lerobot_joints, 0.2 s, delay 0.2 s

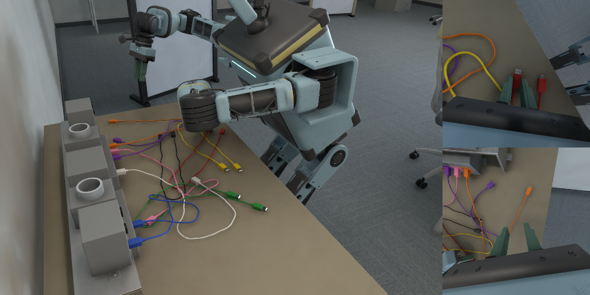R joints 132 81 -87 124 92 -84 25, 448 -364 190, 28 11 -95, 33 -94 -1, 32. L joints 116 -4 -106 109 91 -51 -22, 239 -150 16, -30 -32 -90, -74 67 1, 17. Torso joints 361. Base. Camera 677 968 680, -34 -78 -53, -91 40 0
{"right_j1.pos": 131.5, "right_j2.pos": 80.7, "right_j3.pos": -87.4, "right_j4.pos": 124.2, "right_j5.pos": 92.3, "right_j6.pos": -84.2, "right_j7.pos": 24.7, "right_grip.pos": 29, "left_j1.pos": 116.5, "left_j2.pos": -4.1, "left_j3.pos": -106.4, "left_j4.pos": 109.2, "left_j5.pos": 91.1, "left_j6.pos": -51.3, "left_j7.pos": -22.1, "left_grip.pos": 15, "t1.pos": 360.7, "forward.pos": 0.0, "left.pos": 0.0, "turn_left.pos": 0.0}

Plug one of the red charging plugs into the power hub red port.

{"right_j1.pos": 131.5, "right_j2.pos": 80.7, "right_j3.pos": -87.4, "right_j4.pos": 124.2, "right_j5.pos": 92.3, "right_j6.pos": -84.1, "right_j7.pos": 24.7, "right_grip.pos": 29, "left_j1.pos": 117.3, "left_j2.pos": -3.9, "left_j3.pos": -105.3, "left_j4.pos": 109.8, "left_j5.pos": 91.9, "left_j6.pos": -52.2, "left_j7.pos": -21.7, "left_grip.pos": 7, "t1.pos": 361.0, "forward.pos": 0.0, "left.pos": 0.0, "turn_left.pos": 0.0}
